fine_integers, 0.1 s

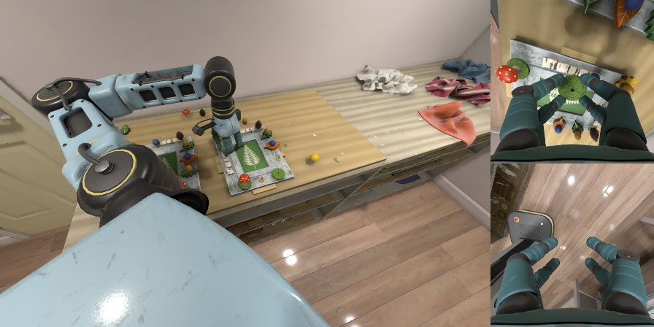R 308 -398 970, 0 0 -100, 19 -98 0, 40, tips 18 -28 131, 19 28 131, -19 28 131, -19 -28 131. L 312 353 950, 0 2 -100, 15 99 2, 20, tips 19 18 130, 19 -18 130, -19 -17 130, -19 18 130. Base. Head 46 53. Camera 102 53 1344, 41 43 -80, 72 -69 0
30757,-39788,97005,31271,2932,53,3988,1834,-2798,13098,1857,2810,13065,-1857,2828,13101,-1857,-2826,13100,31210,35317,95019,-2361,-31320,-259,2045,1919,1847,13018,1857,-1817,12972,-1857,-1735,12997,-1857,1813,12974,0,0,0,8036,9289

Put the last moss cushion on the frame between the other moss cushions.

30780,-39803,96989,31274,2932,49,3996,1833,-2783,13109,1857,2819,13059,-1857,2836,13094,-1857,-2836,13094,32424,28671,94878,-2634,-31302,-66,560,1827,1293,12829,1857,-846,12638,-1857,-795,12703,-1857,830,12627,2,4,2,8021,9289
